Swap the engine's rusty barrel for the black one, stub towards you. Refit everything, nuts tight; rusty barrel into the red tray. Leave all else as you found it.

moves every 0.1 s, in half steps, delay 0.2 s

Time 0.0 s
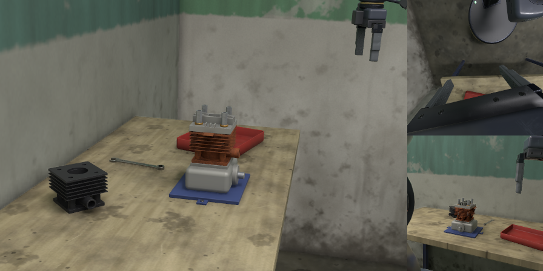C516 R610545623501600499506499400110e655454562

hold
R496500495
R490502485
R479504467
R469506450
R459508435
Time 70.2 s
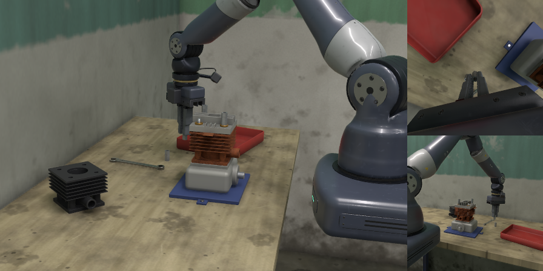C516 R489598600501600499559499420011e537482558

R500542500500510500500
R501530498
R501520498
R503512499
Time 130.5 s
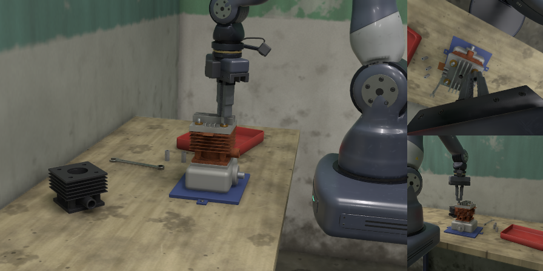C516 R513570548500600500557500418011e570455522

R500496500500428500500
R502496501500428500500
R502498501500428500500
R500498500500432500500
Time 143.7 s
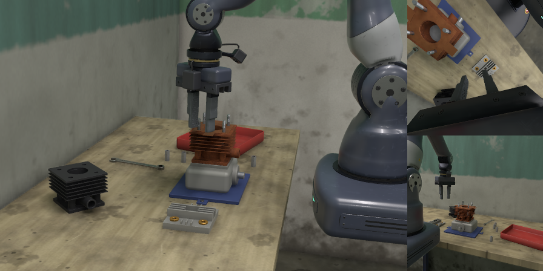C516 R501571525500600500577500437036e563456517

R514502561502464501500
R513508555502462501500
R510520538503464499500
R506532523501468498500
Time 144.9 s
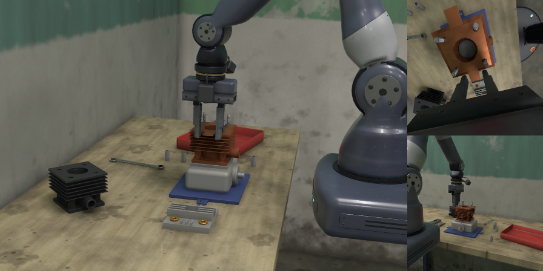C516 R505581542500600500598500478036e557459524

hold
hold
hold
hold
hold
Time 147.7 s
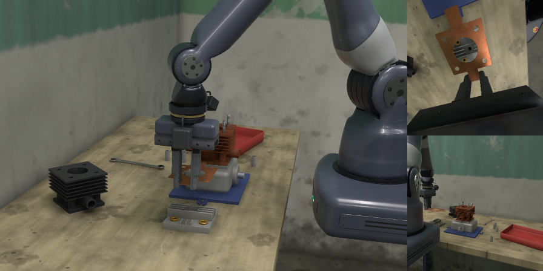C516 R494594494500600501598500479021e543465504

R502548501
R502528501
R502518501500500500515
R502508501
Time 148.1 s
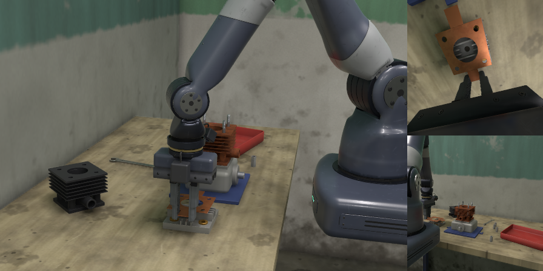C516 R494609493500600500598500478021e530474501

hold
hold
R502500501
hold
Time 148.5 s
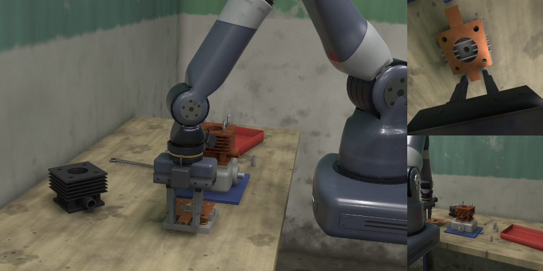C516 R494610493500600500598500478036e529475500

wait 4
R502498504
hold
hold
hold
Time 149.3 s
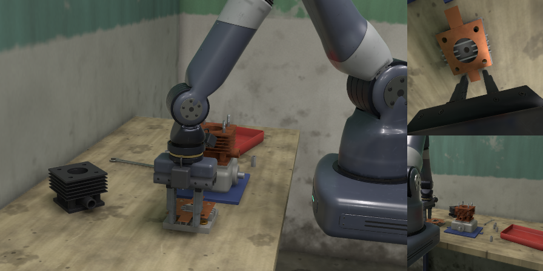C516 R494610493500600500598500478036e529475501

R500478500
R502456501500502500540
R502436504499514502540
R503424507500528500540
R504418512500536500540
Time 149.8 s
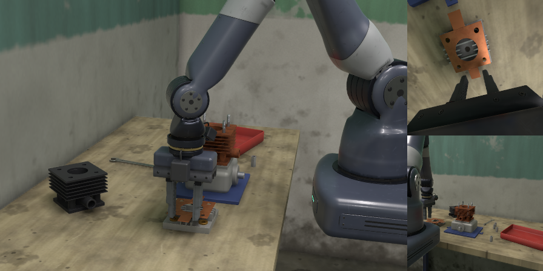C516 R494605493500600500598500478041e533472501

R505422518500538500540
R506432526498538499540
R507436532498540499533
R510444538500540500500
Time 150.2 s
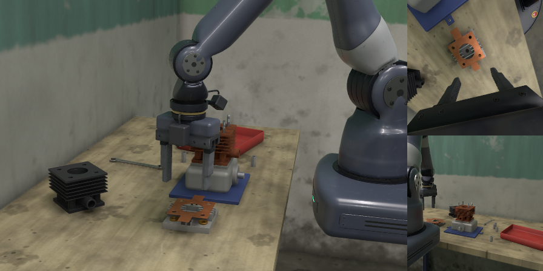C516 R495589495500600500589500455077e546463505

R510450546500538500500
R512458552500538500500
R513464558500538500500
R515470566501538498500
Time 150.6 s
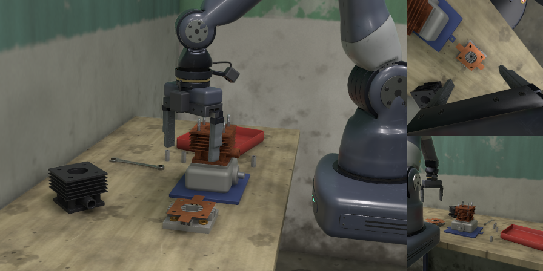C516 R496576503500600500572500430110e556458510

R516476572501536498500
R517484577500536500500
R518490583500538500500
R519496589500538500500
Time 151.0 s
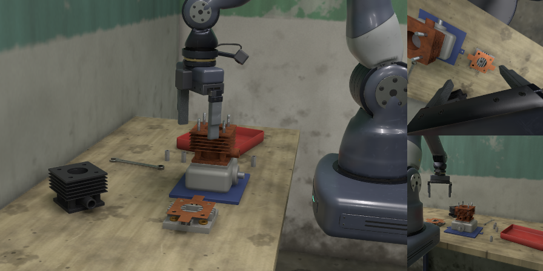C516 R499569517500600500549500413110e563456515

R519498591502538501500
R520500594503538499500
R519504591501536498500
R519514581500536500500
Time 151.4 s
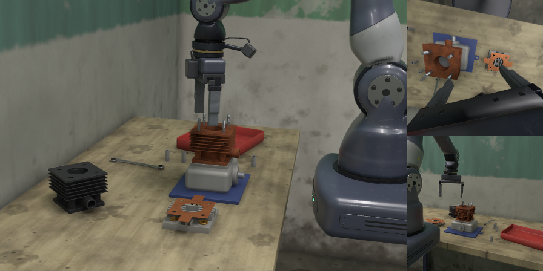C516 R503568536500600499521499402110e566456520

R517526567502538501500
R509540543503534499500
R505550525501530498500
R503552509500518500500
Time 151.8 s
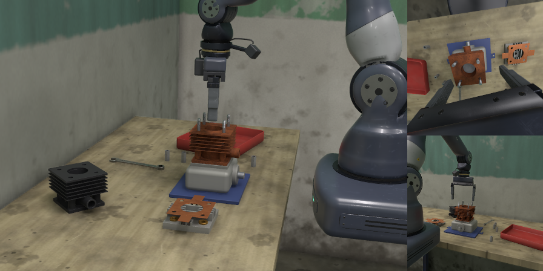C516 R508572555500600500490500401110e562457527

R501550503
R500542500
R500530500
R501516498
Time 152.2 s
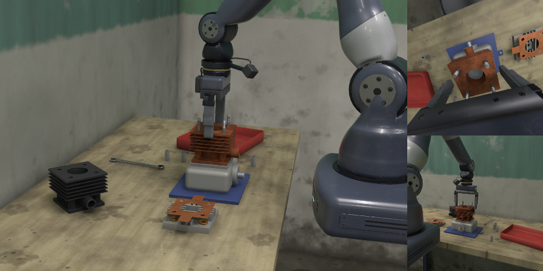C516 R508584557500600500479500402110e555461531

hold
R503500499
R502500501500500500460
R502500501500500500460
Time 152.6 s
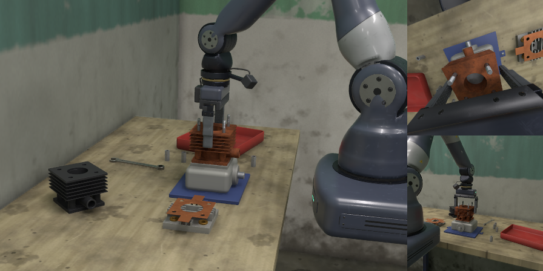C516 R508587556500600500479500402110e553462532

R500498500500500500460
R500498500500500500460
R502498501500500500490
R502498501500500500490
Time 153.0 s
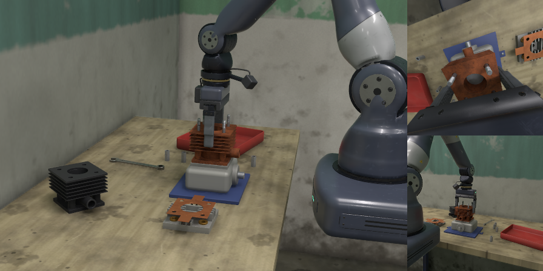C516 R508587556500600500479500402094e553462532

R502498501500500500490
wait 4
R502494501
R502490501
R502484501
R502476501
R502466501
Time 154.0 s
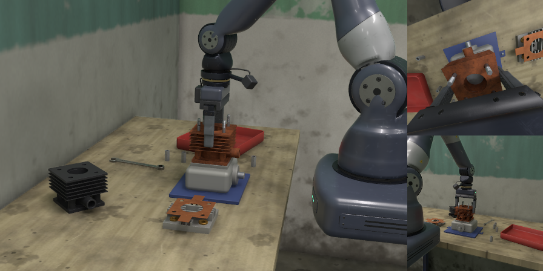C516 R508587556500600500479500402094e553462532

R502454501
R501450503
R500426500
R499418502
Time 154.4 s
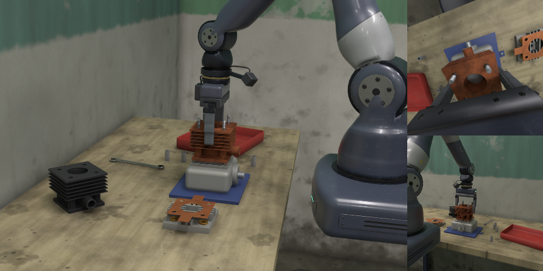C516 R508585556500600500479500402094e555461531

R501418503
R499426502
R499422502
R499424502
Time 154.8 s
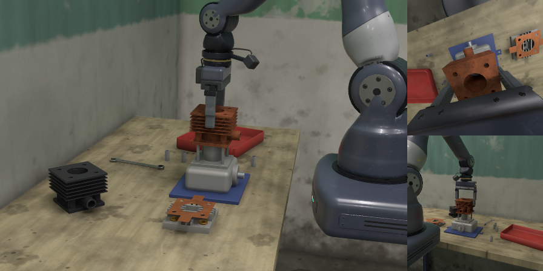C516 R508574556500600501479501402094e562457527

R499426502
R500428500
R501448506
R502454528500502500500
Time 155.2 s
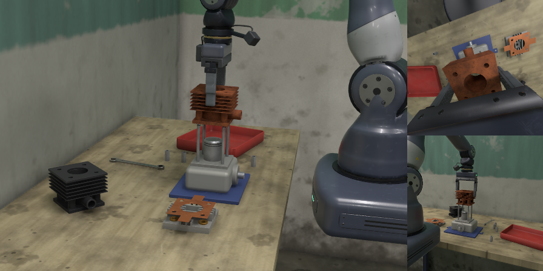C516 R508560556500600500479500402094e571455523

R506454555500506500500
R506466582502506501500
R508484601502506501500
R508490611502506501500
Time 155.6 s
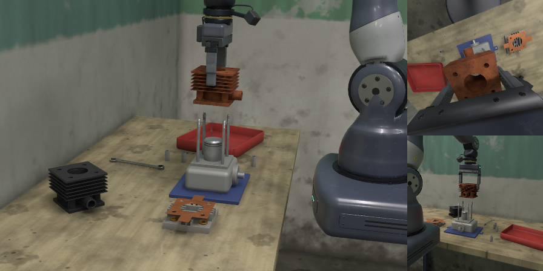C516 R508552563500600499477500403093e572455524

R510490612500506500500
R511490610500506500500
R508492611502506501500
R510496609503506499500
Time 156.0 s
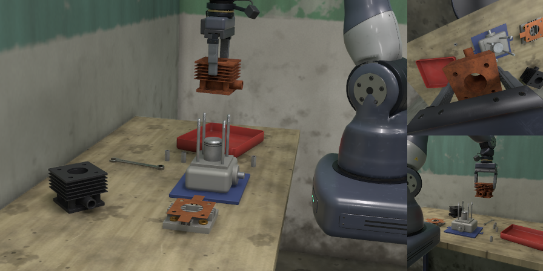C516 R510551585500600499473499404093e566458534

R510502609503506499500
R509510603502506501500
R507518602502506501500
R508530598500508500500
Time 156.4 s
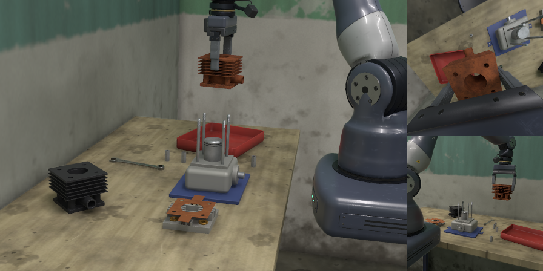C516 R512552610501600500468500405093e560464548

R507544592500508500500
R507560581502508501500
R506572565502508501500
R504580547502508501500
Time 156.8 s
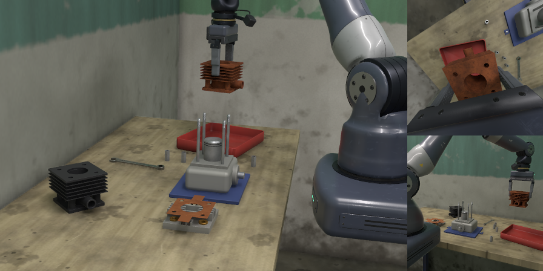C516 R513561632500600499463499407093e555475564

R502584533500508500500
R500572514500506500500
R499556504502504501500
R500532500
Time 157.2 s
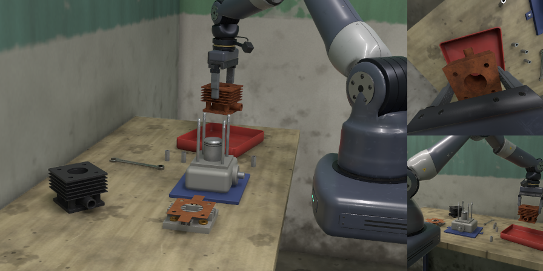C516 R514580643500600499458499409093e552488576

R501514498500502500500
R499500497
hold
hold
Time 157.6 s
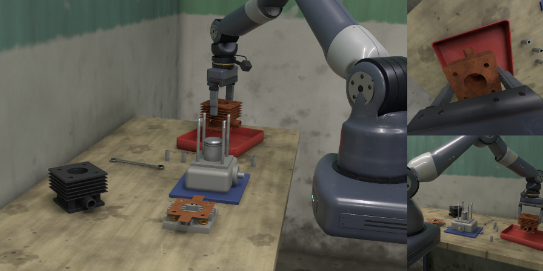C516 R514591645500600500456500410093e550493580

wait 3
R502488497
R502486494
hold
hold
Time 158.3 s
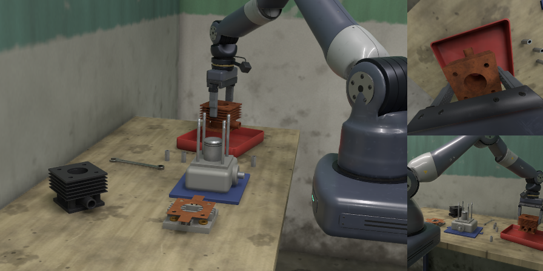C516 R514592644500600500456500410093e550493580

hold
R501502498
R501516498
R502528497
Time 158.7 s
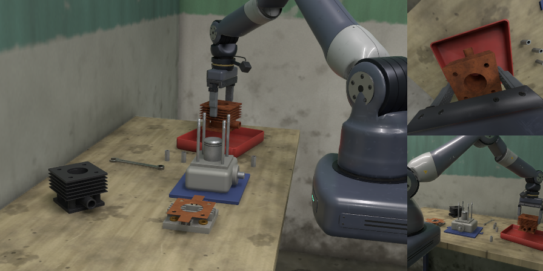C516 R514592644500600500456500410093e550493579

R502530497
R502524497
R501512498
R501504498
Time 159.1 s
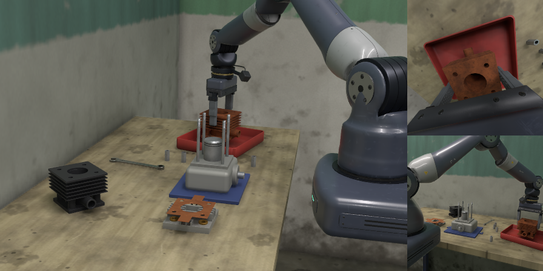C516 R514599644500600499456500410093e549496581

R501510498500500500517
R501506498
hold
hold
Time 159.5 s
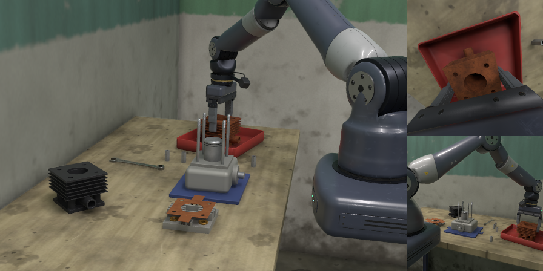C516 R513603644500600500455500410098e548499583

R502500497
hold
hold
hold
hold
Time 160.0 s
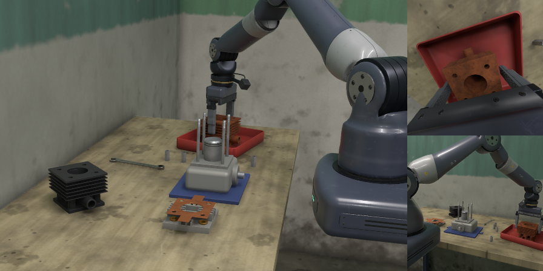C516 R514604644500600499456500410110e548499583

R501490498
R501478498
R501458498
R497446493
R481446467502508501500
R465454439500516500500
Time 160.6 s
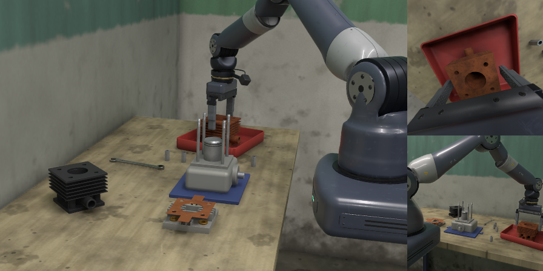C516 R514599644500600499456500410110e549496581

R453468421500516500500
R446482414500512500500
R444488412500510500500
R445490411500508500500
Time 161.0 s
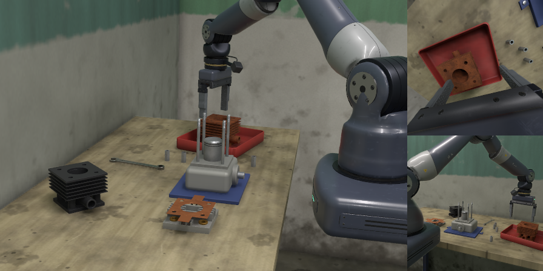C516 R505589630500600500447500415110e546486570

R445492411499508502500
R447494412497506501500
R447494412498506499500
R445494411500506500500
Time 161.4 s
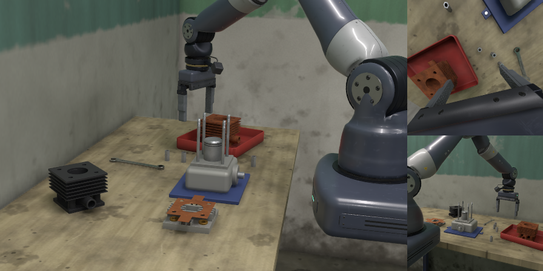C516 R494588614500600501442500419110e542482562

R443496410499504502500
R445496411499504502500
R447498412499504502500
R447498412499506502500
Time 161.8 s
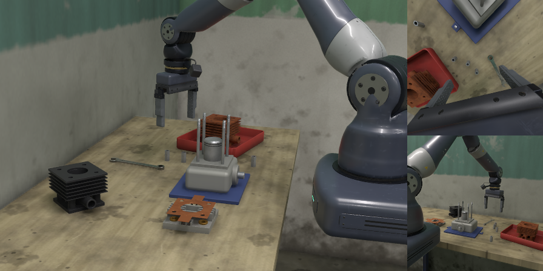C516 R482587594500600500439500421110e536479553

R447498412500506500500
R446498409500506500500
R445498411499508502500
R447500412497508501500
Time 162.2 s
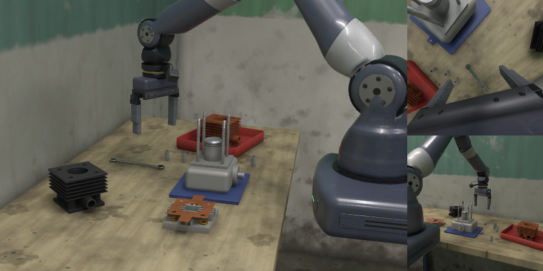C516 R470587575500600500435500424110e531479543

R447500412497508501500
R447498412500508500500
R447498412500506500500
R447498412499506502500
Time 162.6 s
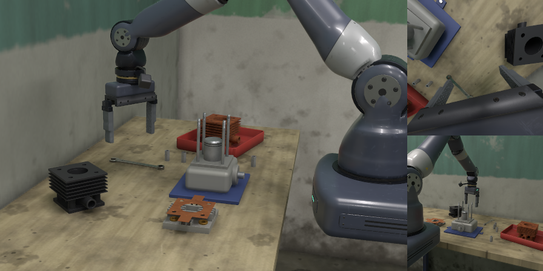C516 R458587556500600500431500428110e524481534

R448500413499506502500
R453502421499506502500
R462506435499506502500
R471506451500506500500
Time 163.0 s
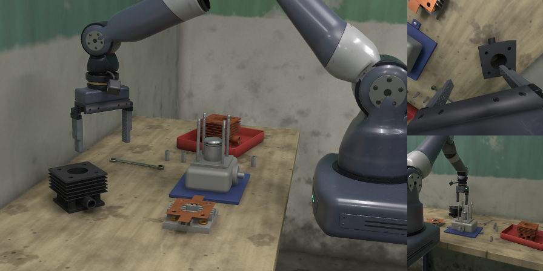C516 R446587536500600500427500431110e518486525

R483508471500504500500
R494512488499502502500
R500508500499502502500
R502502501
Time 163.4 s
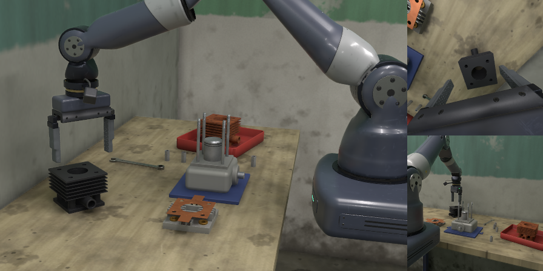C516 R439589525500600501425501434110e513491519

hold
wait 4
R502500504
hold
hold
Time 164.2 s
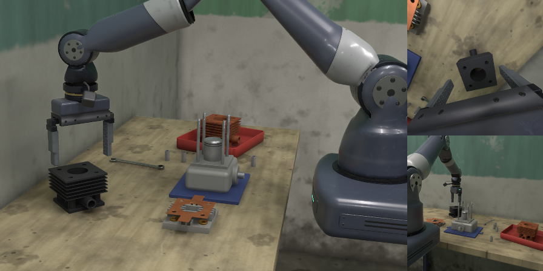C516 R438590525500600500424500435110e513492519

hold
R499504504500502500500
R495512507
R490522508500504500500
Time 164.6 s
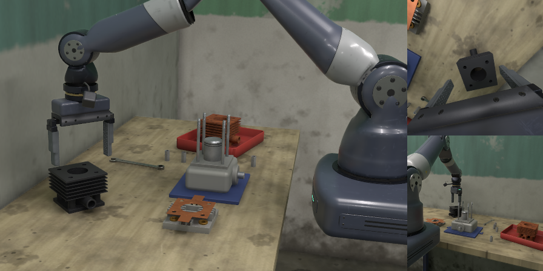C516 R438591525500600500424500435110e513492519

R487528508500506500500
R493538507500506500500
R498544503
R502538501
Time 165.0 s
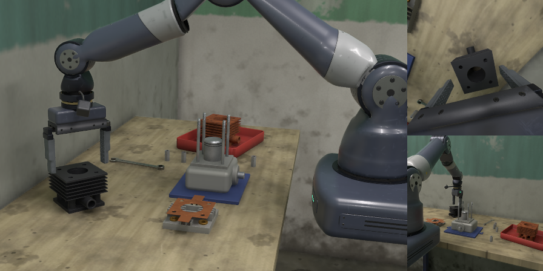C516 R436596527500600500422500438110e510496520

R500530500
R502516501
hold
hold
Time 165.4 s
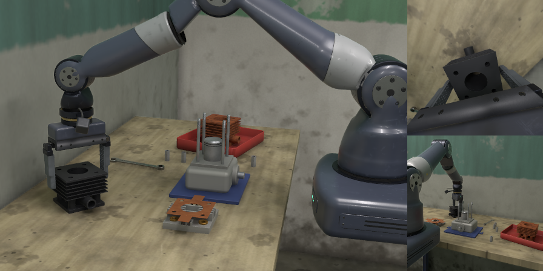C516 R435604527500600500421500438110e507502521

R503498499500500500460
R503498499500500500460
R502498501500500500460
R502498501499500502460
